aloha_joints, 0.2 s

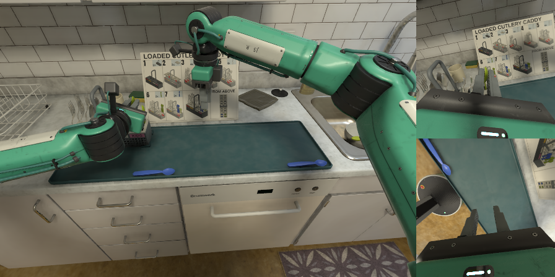R joints 100 14 -84 73 -84 101 -13, 663 -27 1136, 0 -1 -100, 96 -30 1, 32. L joints 81 51 -85 126 4 -73 -115, 660 192 1142, 99 -4 -15, -9 -94 -34, 7. Torso joints 647. Base. Head -3 41. Camera 140 -4 1446, 75 -4 -66, -6 -100 0
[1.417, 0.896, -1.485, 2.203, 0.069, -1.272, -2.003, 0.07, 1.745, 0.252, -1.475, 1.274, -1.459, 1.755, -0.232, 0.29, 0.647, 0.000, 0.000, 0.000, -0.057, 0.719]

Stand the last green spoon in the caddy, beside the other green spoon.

[1.406, 0.876, -1.420, 2.069, 0.176, -1.213, -1.918, 0.00, 1.745, 0.252, -1.475, 1.273, -1.459, 1.756, -0.231, 0.29, 0.647, 0.000, 0.000, 0.000, -0.056, 0.719]
